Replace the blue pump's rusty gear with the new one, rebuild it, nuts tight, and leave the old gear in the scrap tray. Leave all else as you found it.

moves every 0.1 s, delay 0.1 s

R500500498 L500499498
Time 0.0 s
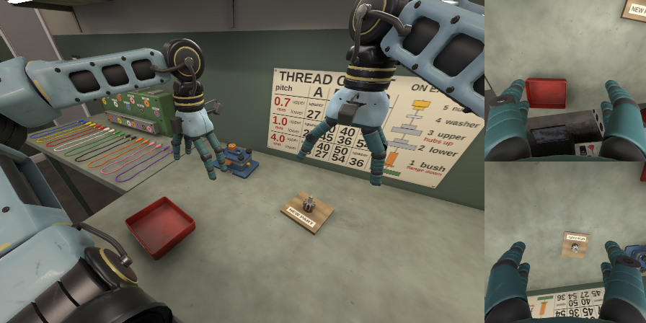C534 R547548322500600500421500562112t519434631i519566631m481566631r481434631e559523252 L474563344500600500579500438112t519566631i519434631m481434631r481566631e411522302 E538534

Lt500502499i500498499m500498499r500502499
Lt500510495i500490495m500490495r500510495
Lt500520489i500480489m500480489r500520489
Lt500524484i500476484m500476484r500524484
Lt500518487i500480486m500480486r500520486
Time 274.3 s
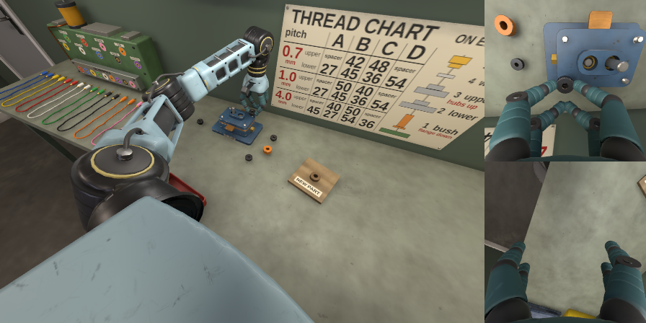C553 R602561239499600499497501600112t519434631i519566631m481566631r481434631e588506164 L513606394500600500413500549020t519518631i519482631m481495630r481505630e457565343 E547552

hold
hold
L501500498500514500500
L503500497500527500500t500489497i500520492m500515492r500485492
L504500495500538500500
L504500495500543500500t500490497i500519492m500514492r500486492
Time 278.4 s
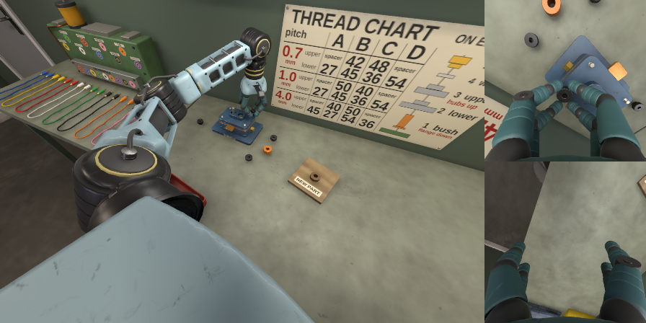C553 R602561239499600499497501600112t519434631i519566631m481566631r481434631e589506164 L511606390500600500406500467002t519509631i519491631m481490631r481509631e452566342 E547552

Lt500496500i500500499m500504500r500495500
L499500499t500499500i500502499m500501500r500498499
Lt500495498i500510496m500508497r500492496
Lt500493496i500515494m500513494r500487494
hold
Lm500511495
hold
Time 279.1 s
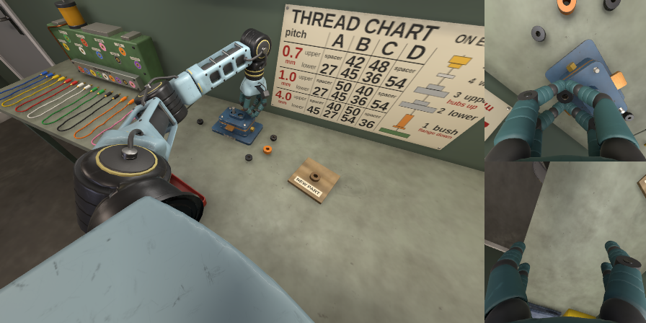C553 R602561239499600499497501600112t519434631i519566631m481566631r481434631e589506164 L511606390500600500408500461000t519506630i519494631m481494631r481505631e452566342 E547552

L499499499500504500500t500493497
L499499499500523500500m500512494r500488494
L499499498501546500500i500513494
L499499498501564500500
L499499498500573500500t500492497i500514493m500513494r500487493
L499499499500576500500t500491496i500516492m500514493r500485492
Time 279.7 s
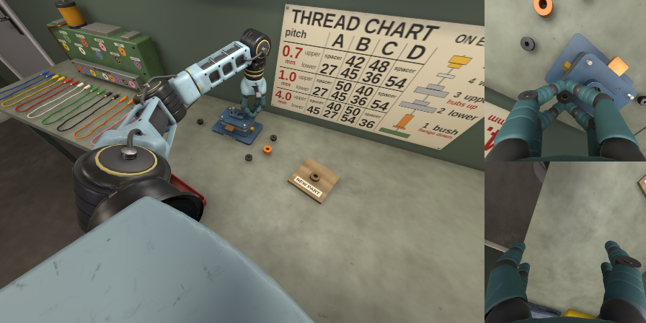C553 R602561239499600499497501600112t519434631i519566631m481566631r481434631e588506164 L510606390500600500400500497000t519506630i519494631m481494631r481505631e451566342 E547552

L500499499500577500500i500517492m500515492r500484492
L500499498500577500500
L499499498500577500500
L499499498500577500500
L499499498501577500500
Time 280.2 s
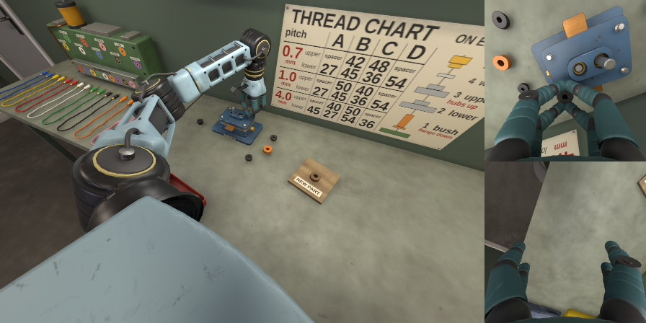C553 R602561239499600499497501600112t519434631i519566631m481566631r481434631e588506164 L511606390500600500456500590000t519506630i519495631m481494630r481505631e451564343 E547552

L499499498501577500500
L499499498501577500500
L499499498500577500500i500516491
L499500499500577500500
L499499499500577500500
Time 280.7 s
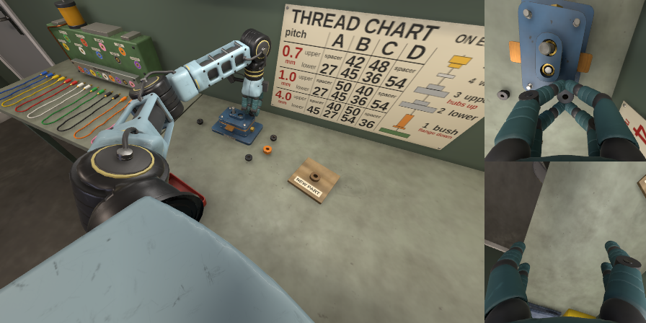C553 R602561239499600499497501600112t519434631i519566631m481566631r481434631e588506164 L511606389500600500555500583000t519506630i519495631m481494630r481505631e451563343 E547552

L499499499500577500500
L499500499500577500500
L499500499500577500500
L499499499501577500500
L499499499501577500500
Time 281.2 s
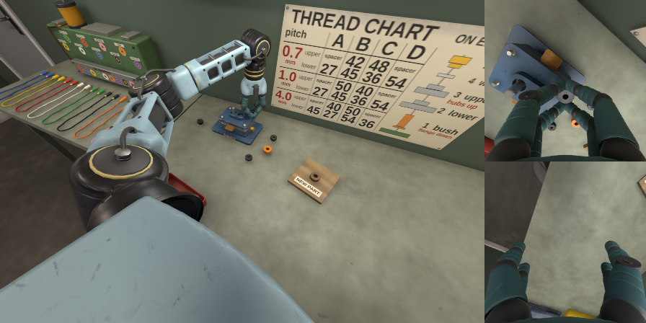C553 R602561239499600499497501600112t519434631i519566631m481566631r481434631e588506164 L511606390500600500600500494000t519506630i519495631m481494630r481505631e451562343 E547552

L499499498500577500500
L499499498500577500500
L499500498500577500500
L499500498500577500500
L499499498500577500500
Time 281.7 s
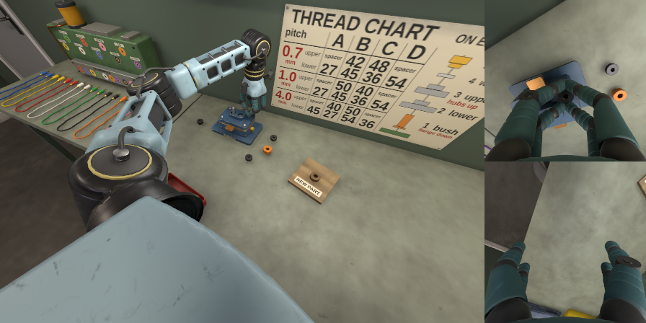C553 R602561239499600499497501600112t519434631i519566631m481566631r481434631e588506164 L510606389500600500545500411000t519506630i519495631m481494630r481505631e450561343 E547552

L499499499500577500500r500485492
L499499499500577500500t500495497i500511494m500510495r500490494
L499500498500574500500t500502499i500500498m500500498r500500498
L499500498500554500500t499507501i500493500m500494501r500507500
L499499499500532500500i500493500m500493501r500507501
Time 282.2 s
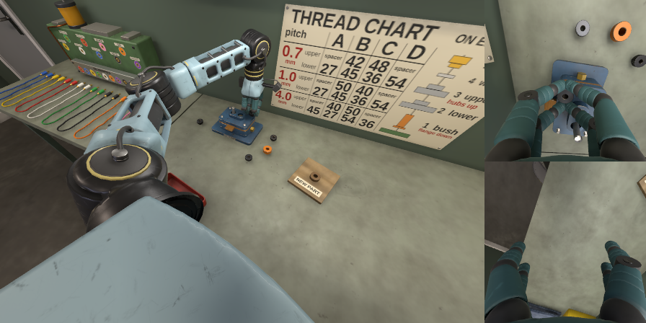C553 R602561239499600499497501600112t519434631i519566631m481566631r481434631e588506164 L510606390500600500447500415000t519507630i519493631m481493630r481507630e450560343 E547552

Li500494500
L500499499i500496500
Li500498500
Li500500501r500502500
L500499499500495500500i500501500
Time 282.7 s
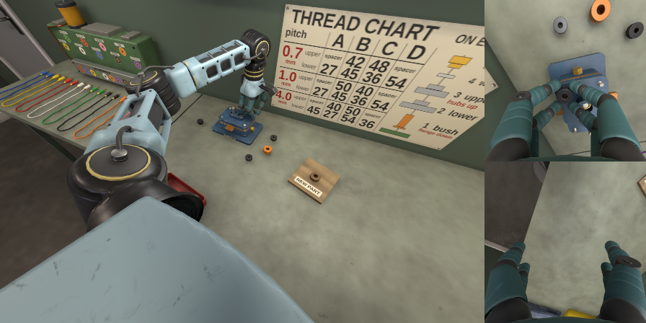C553 R602561239499600499497501600112t519434631i519566631m481566631r481434631e589506164 L511606390500600500432500427010t518513631i519486631m481487631r481512631e450560343 E547552

L499496499500475500500
L499494499500451500500
L499494499500432500500
L500496498500423500500r500503501
L499498498500420500500r500503501
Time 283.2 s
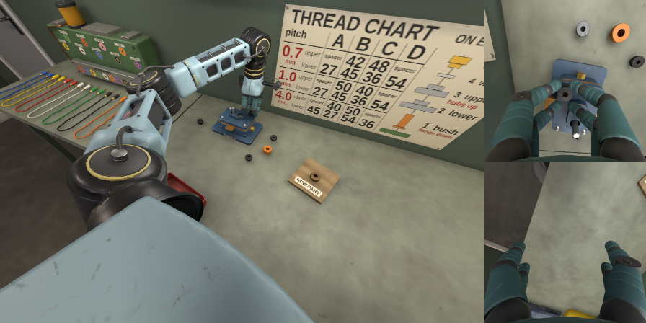C553 R602561239499600499497501600112t519434631i519566631m481566631r481434631e589506164 L511605390500600500487500401009t518513631i519487631m481487631r481513631e450560343 E547552

L500499499500419500500r500501501
L500499499500418500500
L500499499500418500500r500499500
L499499499500418500500
L499499499501418500500
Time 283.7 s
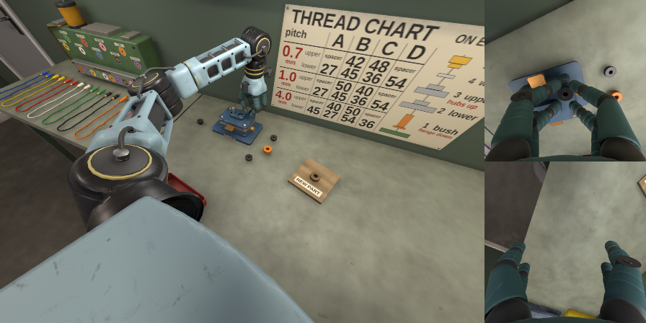C553 R602561239499600499497501600112t519434631i519566631m481566631r481434631e589506164 L511605390500600500583500444009t518513631i519487631m481487631r481514632e451561343 E547552

L499500499500418500500
L500500498500418500500
L500499499500418500500
L500499499500419500500
L500499499500419500500
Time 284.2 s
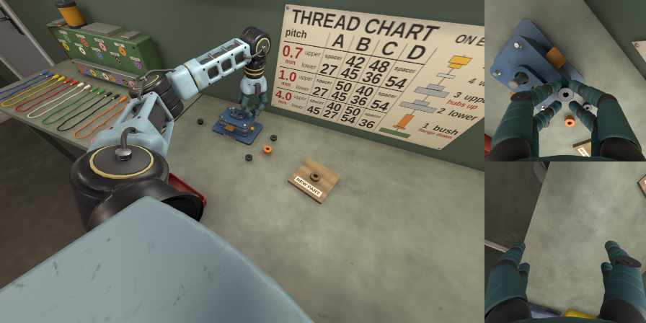C553 R602561239499600499497501600112t519434631i519566631m481566631r481434631e589506164 L511605390500600500587500549009t518513631i519487631m481487631r481514631e451563343 E547552

L499499499500418500500
L499499498500418500500
L500499499500418500500
L500500498500418500500
L500500499500418500500
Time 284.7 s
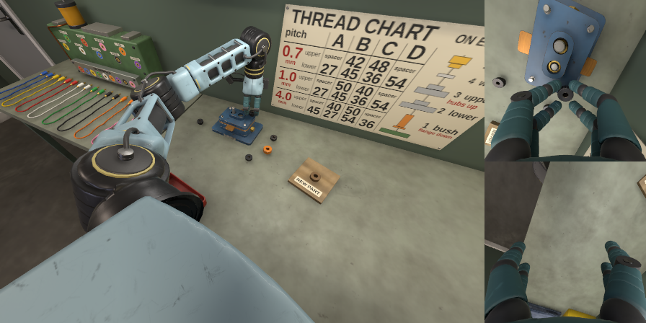C553 R602561239499600499497501600112t519434631i519566631m481566631r481434631e589506164 L511605390500600500506500600009t518513631i519487631m481487631r481514631e451564343 E547552

L499499499500418500500
L499499499500418500500e502501500
L499500499500418500500
L500501499500418500500
L500503499500419500500
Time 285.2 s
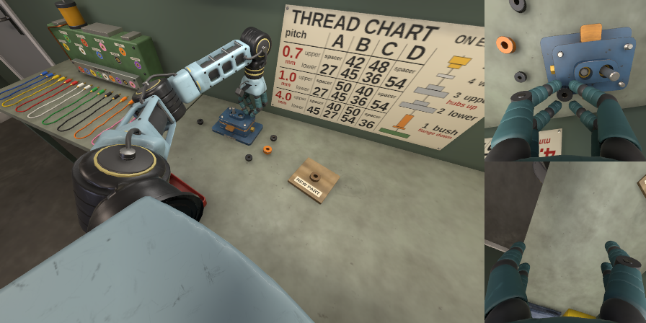C553 R602561239499600499497501600112t519434631i519566631m481566631r481434631e589506164 L511605390500600500408500540009t518513631i519487631m481487631r481514631e452565343 E547552

L500503499500423500500t500495500i500505500m500505500r500494500
L500503499500443500500
Lt500495500m500505500r500494500
L499501498500486500500t500495500i500505500m500506500r500494500
Li500505500
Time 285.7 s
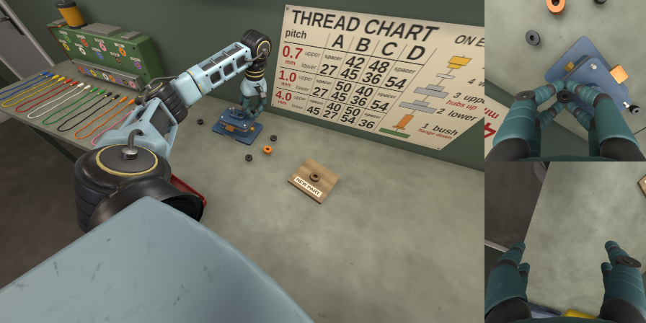C553 R602561239499600499497501600112t519434631i519566631m481566631r481434631e589506164 L511606390500600500404500471000t518508631i519491631m481491631r481508632e452567342 E547552

Lt500497498i500504498m500505497r500495497
Lt500492496i500511495m500513494r500488494
Lt500490496i500514494m500515493r500485493
Li500512494m500514494r500487494
L500499499500504499500
L500499499500524499500i500512494r500487494
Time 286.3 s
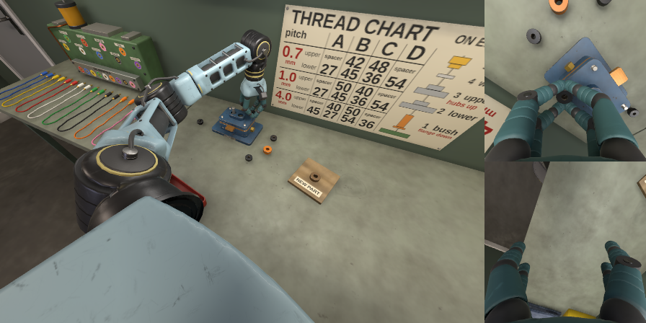C553 R602561239499600499497501600112t519434631i519566631m481566631r481434631e589506164 L511607389500600500405500469000t518505631i519494631m481493631r481505631e452567342 E547552

L500499499500548499500
L500499499501568500500i500513494
L500499499501577500500t500491496i500514494m500514493r500486493
L500499498501580500500t500490495i500515493m500516492r500484492
L500499498500581500500i500516492
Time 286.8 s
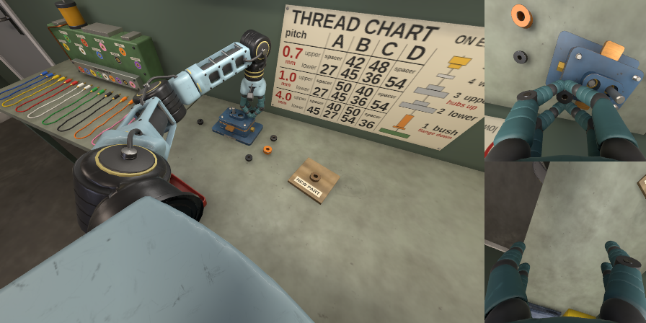C553 R602561239499600499497501600112t519434631i519566631m481566631r481434631e589506164 L511607390500600500408500539000t519504631i519493631m481494631r481505631e451565342 E547552

L500499498500582500500
L500499498500582500500m500516492
L499499498501582500500r500483491
L499499498501582500500
L499499498501582500500
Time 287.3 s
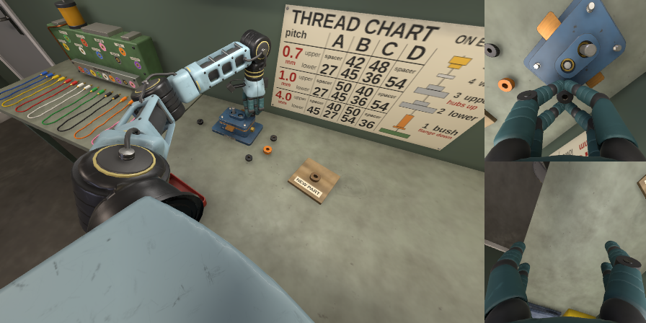C553 R602561239499600499497501600112t519434631i519566631m481566631r481434631e589506164 L511607390501600500493500600000t519504631i519493631m481494631r481505631e451564342 E547552

L499499498501582501500
L499499498500582501500
L499499498500582501500
L499499498500582500500
L499499498500582500500
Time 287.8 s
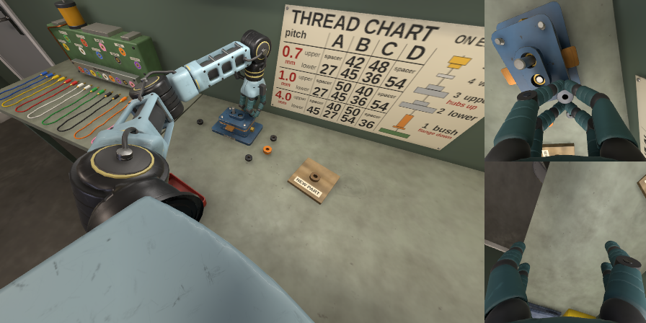C553 R602561239499600499497501600112t519434631i519566631m481566631r481434631e588506164 L511607390500600500580500559000t519504631i519493631m481494631r481505631e451563343 E547552

L499500498500582500500
L499499499500582500500
L499499499500582500500
L499499499500581500500
L499499499500581500500
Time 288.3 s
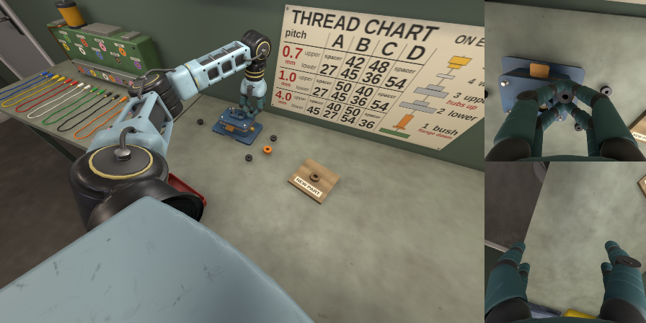C553 R602561239499600499497501600112t519434631i519566631m481566631r481434631e589506164 L511607390500600500583500445000t519504631i519493631m481494631r481505631e450562343 E547552

L499500499500582500500
L499500499500582500500
L499499499500582500500
L499499499500582500500t500495496i500511494m500511494r500489494
L499499499500578500500t500503499i500501498m500501498r500500498
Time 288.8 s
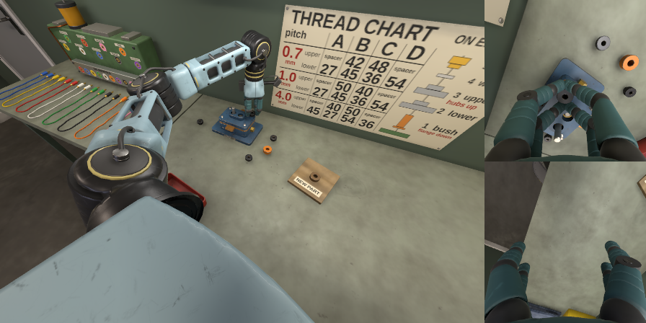C553 R602561239499600499497501600112t519434631i519566631m481566631r481434631e589506164 L511607390500600500499500400000t519504631i519493631m481494631r481505631e450561343 E547552

L499499498500557500500t500508500i500495500m500494500r500507500
L499499498500533500500t500508501i500494500m500493500r500507500
Li500495500
Li500497500
Li500499500
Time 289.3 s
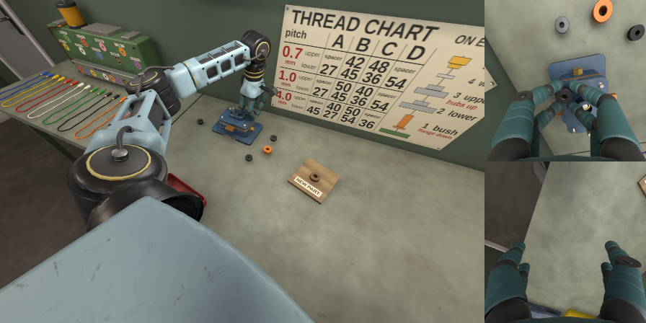C553 R602561239499600499497501600112t519434631i519566631m481566631r481434631e589506164 L511607389500600500433500426009t519513631i519487631m481488631r481511631e450561343 E547552

Lr500503500
L500499499500496500500
L500497499500476500500r500503501
L500494499500452500500r500503501
L499494499500432499500
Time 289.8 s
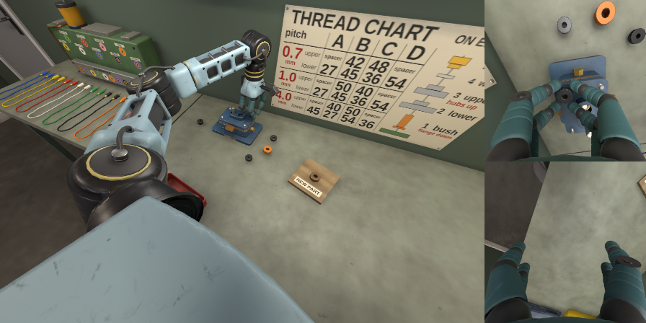C553 R602561239499600499497501600112t519434631i519566631m481566631r481434631e589506164 L511606390500600500448500414010t519513631i519487631m481487631r481511630e450561343 E547552

L499496498500423499500r500505502
L499498498500420500500
L499499499500419500500r500500501
L500499499500418500500r500498500
L500499499500418500500r500498499
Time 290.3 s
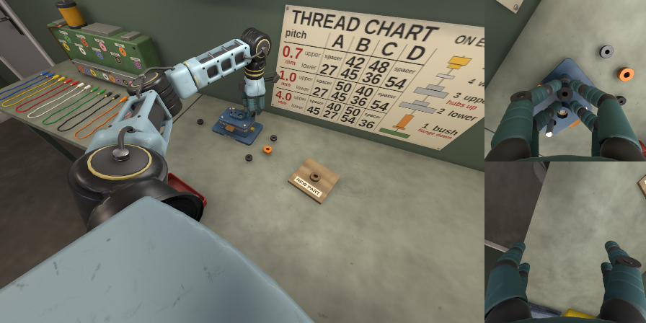C553 R602561239499600499497501600112t519434631i519566631m481566631r481434631e589506164 L511605390500600500550500414010t519513631i519487631m481487631r481514632e450561343 E547552

L500499499500418500500
L498500498500418500500
L498499498500418500500
L499499499500419500500
L500499499500419500500
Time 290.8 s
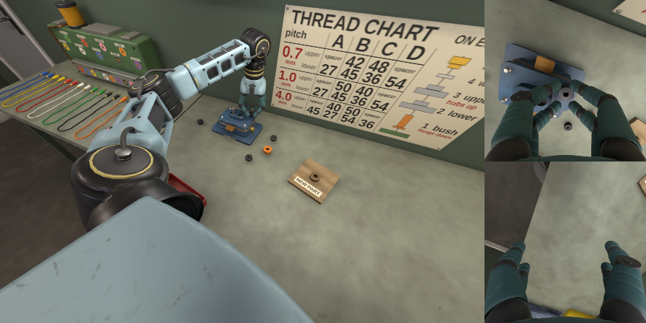C553 R602561239499600499497501600112t519434631i519566631m481566631r481434631e589506164 L511605390500600500600500507010t519513631i519487631m481486631r481513631e451562343 E547552

L500500499500419500500
L500499499500418500500
L500499499500418500500
L500499498500418500500
L500499498500418500500
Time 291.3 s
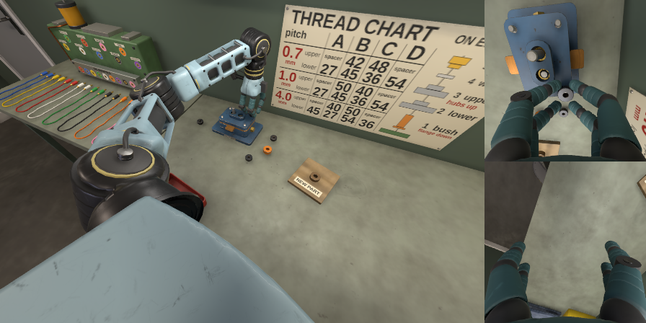C553 R602561239499600499497501600112t519434631i519566631m481566631r481434631e589506164 L511605390500600500539500592010t519513631i519487631m481487631r481513631e451564343 E547552

L500500499500418500500
L499499499500418500500
L499499499500419500500
L499500499500419500500
L500500499500419500500
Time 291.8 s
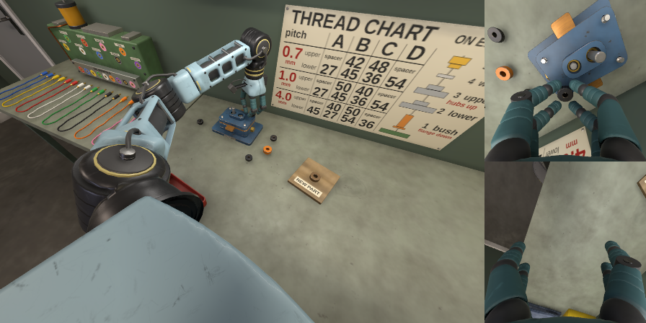C553 R602561239499600499497501600112t519434631i519566631m481566631r481434631e589506164 L511605390500600500444500583010t519513631i519487631m481487631r481513631e451565343 E547552

L499502498500418500500e501501500
L499502497500418499500t501498499
L499502498500422499500t500494499i500504500m500505500r500495500
L500503499500443499500t500495500
L500503500500467500500t500496500i500504500m500505500r500495500
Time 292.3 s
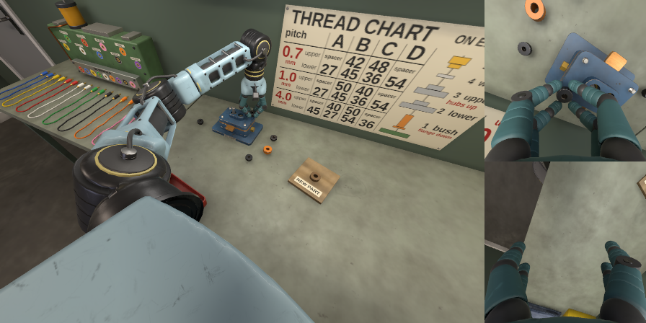C553 R602561239499600499497501600112t519434631i519566631m481566631r481434631e589506164 L511606390500600500402500482004t519509631i519489631m481489631r481510631e452566343 E547552

L500502499500486500500t500496500i500504500m500501500r500495500
Lt500495500i500504500m500499500r500495500
L499499498i500504500
Lt500498499i500504498m500506498r500496498
Lt500494497i500510496m500513496r500490496
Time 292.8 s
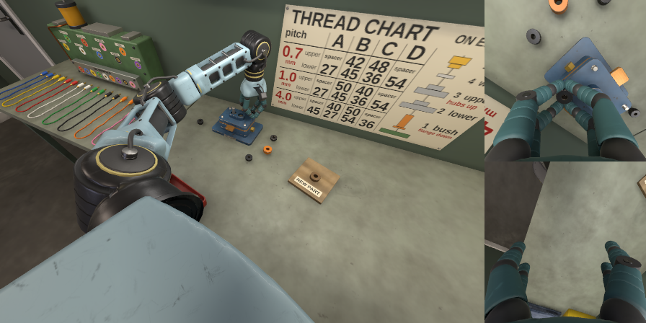C553 R602561239499600499497501600112t519434631i519566631m481566631r481434631e589506164 L511607390500600500405500469000t519506631i519492632m481490631r481506631e452566342 E547552

Lt500491495i500516492m500518493r500485492
Lt500490495r500485492
Lt500492497i500513494m500513494r500487494
L499499499500504500500t500493497i500512494m500511494r500488494
L500499499500525500500
L500499498500548500500i500512495
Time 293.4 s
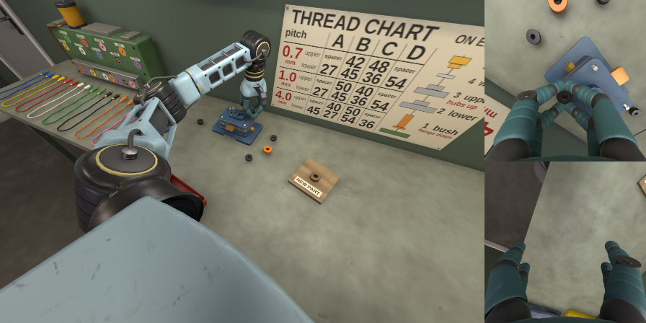C553 R602561239499600499497501600112t519434631i519566631m481566631r481434631e589506164 L511607390500600500404500472000t519505631i519493631m481494631r481505631e452566342 E547552

L500499498500567500500
L500499498500577500500i500513494m500512495r500487494
L500499498500580500500t500492496i500514493m500514494r500486493
L500499498500582500500t500491496i500516492m500515493r500484492
L499499498500582500500t499490495m500516492r500483491
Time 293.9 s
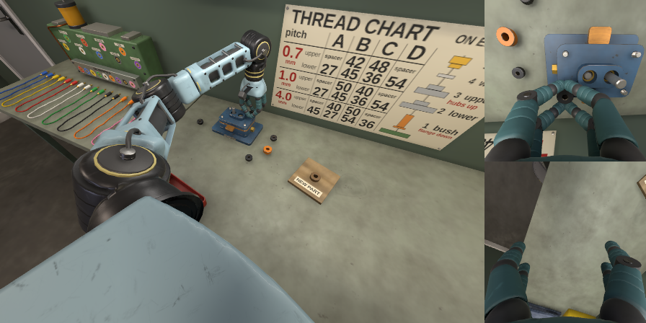C553 R602561239499600499497501600112t519434631i519566631m481566631r481434631e589506164 L511607389500600500426500567000t519505631i519493631m481494631r481506631e451565342 E547552

L499499498501582500500i500517492
L499499498501582500500
L499499498501582500500
L499499498500582500500
L499499499500581500500t500490495
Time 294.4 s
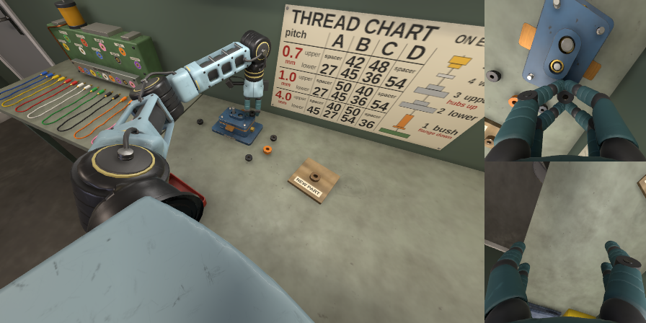C553 R602561239499600499497501600112t519434631i519566631m481566631r481434631e589506164 L511607389500600500517500599000t519505631i519494631m481495631r481506631e451564343 E547552

L499498499500581500500
L500498499501582500500
L500499499501582500500
L500499499501582500500
L499498499500582500500
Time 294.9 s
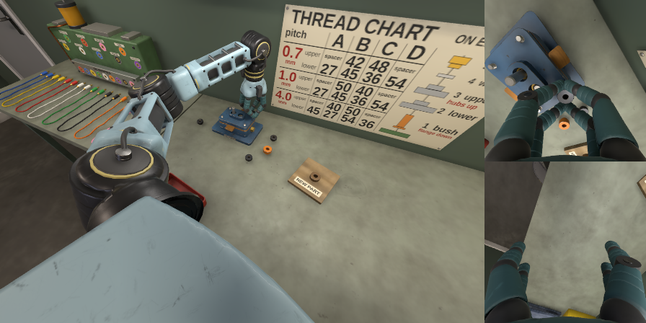C553 R602561239499600499497501600112t519434631i519566631m481566631r481434631e589506164 L511607390500600500598500519000t519504630i519493631m481497630r481504630e450562343 E547552

L499498499500582500500
L500498499500582500500
L500498498500582500500
L500498498500582500500
L500499498500582500500
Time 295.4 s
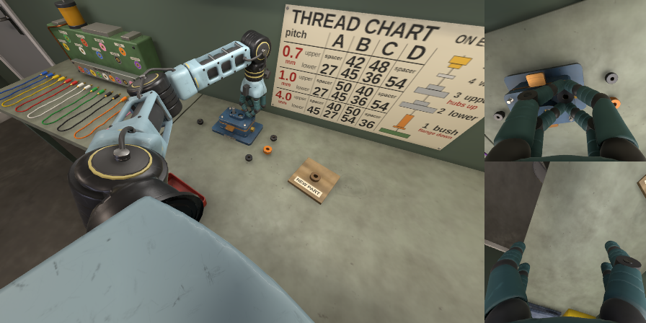C553 R602561239499600499497501600112t519434631i519566631m481566631r481434631e589506164 L511607389500600500560500420000t519504630i519493631m481497630r481504631e450561343 E547552

L500498498500582500500
L499498498500582500500r500485492
L499498498500582500500t500495497i500511494m500508495r500491495
L499498498500577500500t500503499i500501498m500498499r500501499
L500498498500557500500t499508501i500495500m500491501r500509501
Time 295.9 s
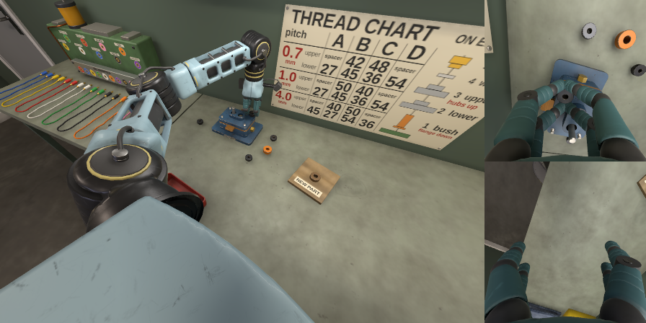C553 R602561239499600499497501600112t519434631i519566631m481566631r481434631e588506164 L510607389500600500456500410000t519505630i519493631m481496630r481504630e450561343 E547552

L500498498500533500500t499508501i500494500m500490502r500510501
Li500495500m500490502r500509501
Lr500504500
Li500499500m500498500
Lm500501500
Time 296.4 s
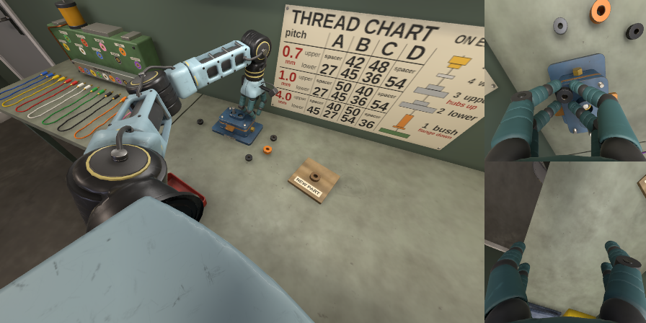C553 R602561239499600499497501600112t519434631i519566631m481566631r481434631e589506164 L511607389500600500432500427010t518513631i519487631m481485631r481512631e450560343 E547552

L499499499500496500500
L499497499500475500500
L499494499500451500500
L499494499500432500500r500502501
L499496498500423500500
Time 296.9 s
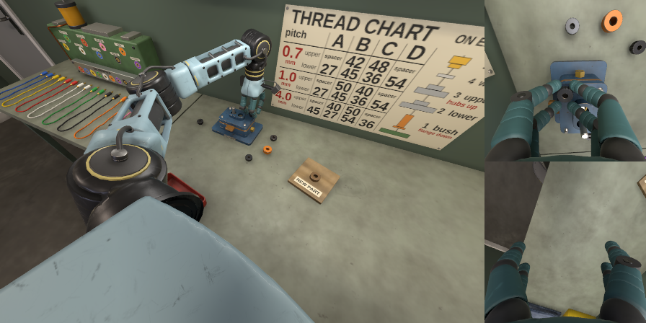C553 R602561239499600499497501600112t519434631i519566631m481566631r481434631e589506164 L511606390500600500466500406010t518513631i519487631m481487631r481512630e450560343 E547552

L499498498500420500500r500503502
L500499499500419500500r500501501
L500499499501419500500r500499500
L500499499501418500500r500499499
L499499499501418500500
